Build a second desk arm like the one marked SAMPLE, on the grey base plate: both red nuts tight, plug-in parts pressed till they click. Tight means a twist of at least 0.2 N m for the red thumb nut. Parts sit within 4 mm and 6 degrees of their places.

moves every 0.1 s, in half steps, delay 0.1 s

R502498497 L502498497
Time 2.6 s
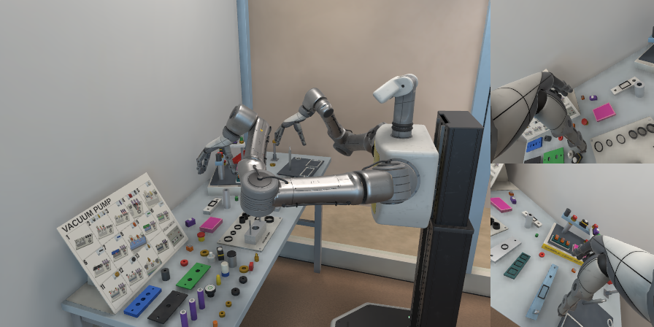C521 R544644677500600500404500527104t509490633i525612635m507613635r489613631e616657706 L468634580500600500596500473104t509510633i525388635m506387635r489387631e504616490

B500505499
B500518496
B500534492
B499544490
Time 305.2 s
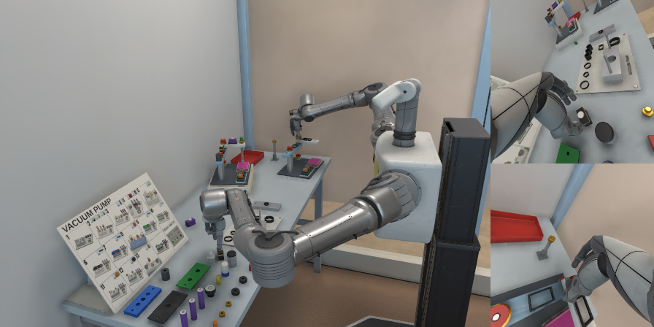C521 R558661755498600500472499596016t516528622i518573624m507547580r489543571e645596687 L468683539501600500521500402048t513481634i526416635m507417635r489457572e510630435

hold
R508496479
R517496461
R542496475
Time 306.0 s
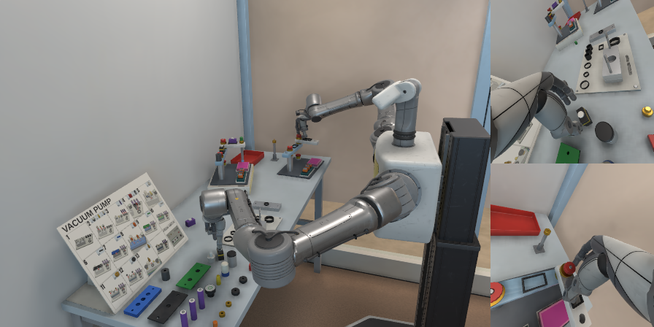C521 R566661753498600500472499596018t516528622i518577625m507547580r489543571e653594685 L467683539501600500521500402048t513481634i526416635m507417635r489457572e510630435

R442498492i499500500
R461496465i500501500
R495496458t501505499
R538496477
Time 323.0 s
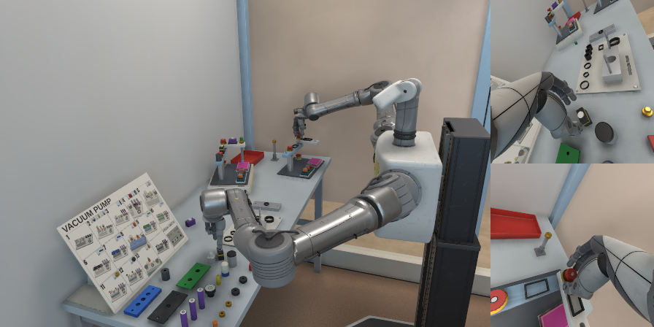C521 R563659753497600500472499596032t515527634i526575635m507575635r489544571e651594686 L468683539501600500521500402048t513481634i526416635m507417635r489457572e510630435

hold
R504496498
R506496499
hold
hold
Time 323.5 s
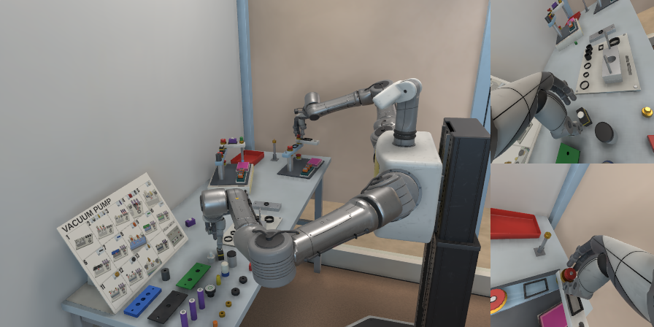C521 R564659753497600500472499596032t515527634i526575635m507575635r489544571e651594685 L468683539501600500521500402048t513481634i526416635m507417635r489457572e510630435

hold
Rt500502500i500497500m500497500
Rt500503500i500496500m500496500
Ri500496500m500496500
Rt500503500i500496500m500496500
Ri500496500m500496500
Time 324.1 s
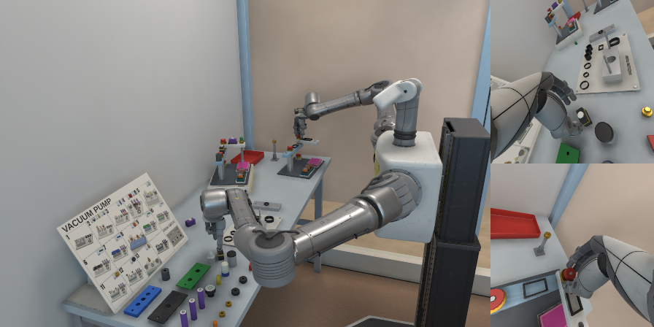C521 R564659753497600500472499596026t515529634i526572635m507571635r489544571e651594685 L468683539500600500521500402048t513481634i526416635m507417635r489457572e510630435

Rt500503500i500496500m500496500
Rt500503501i500501500m500495500
Rm501500500
Rt500499500i500498500m500499500
Rt501513496i499491498m500493497r500500498
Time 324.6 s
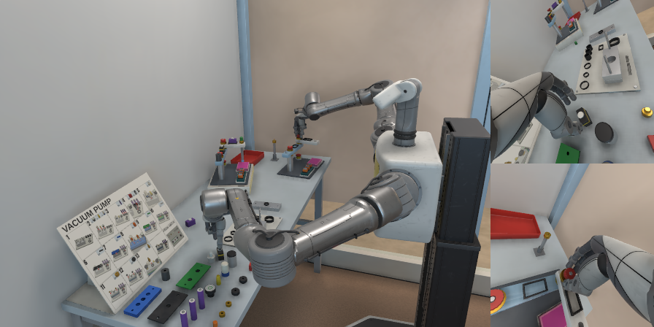C521 R564659754497600500472499596021t515532635i526571635m507568636r489544571e651594685 L468683539500600500521500402048t513481634i526416635m507417635r489457572e510630435

Rt503526490i498484496m499486494r500500497
Rt504535484i497480492m499481490r500500497
R502498497500512500500t504534485i497481493m499481491r500500497
R502498497498534499500t504534485i497481493m499480491r500500497
R502498497498550499500t504534485m498480490r500500497
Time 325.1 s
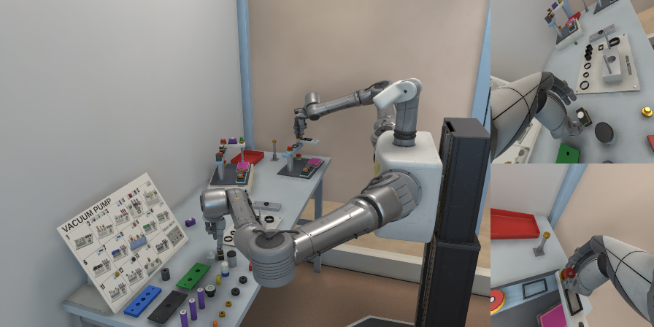C521 R564659754497600500475499597017t516534634i526568635m508568636r489544568e651594686 L468683539500600500521500402048t513481634i526416635m507417635r489457572e510630435

R499498497498556499500t504535485m497479490r500500497
R499498497498546499500t504535484r500501497e457504509
R498496496498528499500t504535484m499484492r500501497
R497496498500514500500t504535484i495481493m501487493r500501497
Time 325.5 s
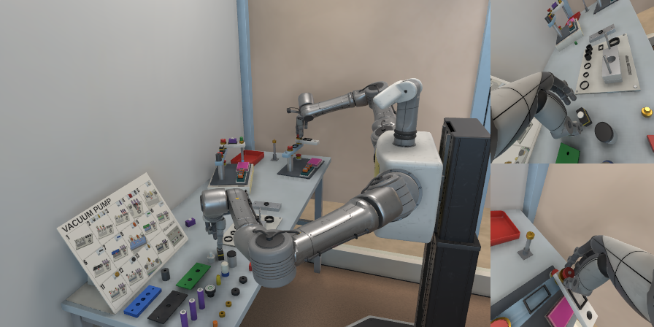C521 R565659754498600500508500600015t516534634i528567635m505563634r489544564e644595687 L468683539500600500521500402048t513481634i526416635m507417635r489457572e510630435

R498498499500508500500t504535484r500501498
Rt504535484
Rt504534484i493480492r500502499
Rt504534484
